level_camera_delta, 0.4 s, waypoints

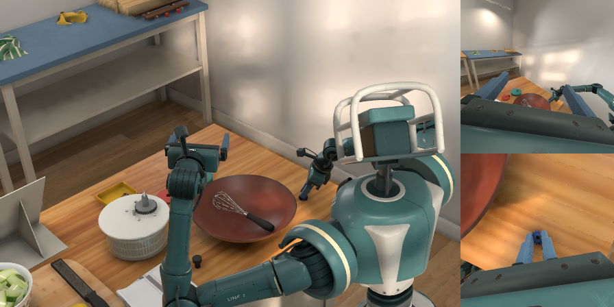R 197 1317 1753, -43 90 10, 21 -1 98, 17. L -105 777 1266, 13 7 99, 99 4 -13, 110. Base. Camera 1345, -3 55 84, 100 5 0

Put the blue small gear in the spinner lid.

R501480501500502500483 B500500500
